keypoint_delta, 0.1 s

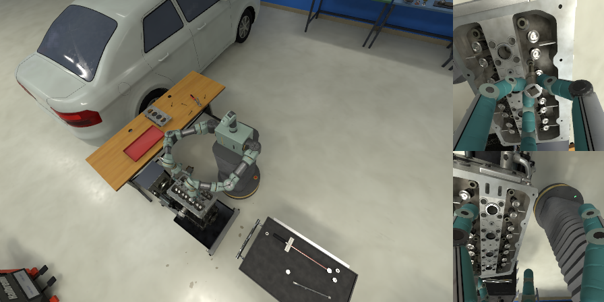R -518 1484 649, 14 99 5, 75 -14 64, 142, tips 0 -82 146, 71 41 147, -71 41 147. L -392 1526 441, -7 98 -16, -24 -18 -95, 14, tips 0 22 146, 9 -6 145, -10 -6 145. Base. Camera 2515, -7 87 49, 100 9 0

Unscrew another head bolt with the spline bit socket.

R500500500t500499500i499500500 L499507499497497487503502513t500468480i469524468m531522471 B500500500
